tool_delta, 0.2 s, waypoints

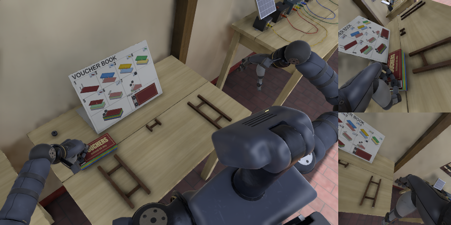R 377 616 697, 0 100 0, -48 0 88, 96, tips 15 -12 123, 21 106 124, 4 106 125, -13 107 122, -28 104 102. L -261 879 446, 0 100 0, -42 0 -91, 9, tips 18 -30 107, 18 -63 108, 6 -45 63, -10 -43 56, -22 -42 50. Base. Camera 928, 8 77 63, 100 -10 0

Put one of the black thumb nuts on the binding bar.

R500500500 L500500502500500500491t499499499i500503498m500501501r500500500l501501500 B500500500
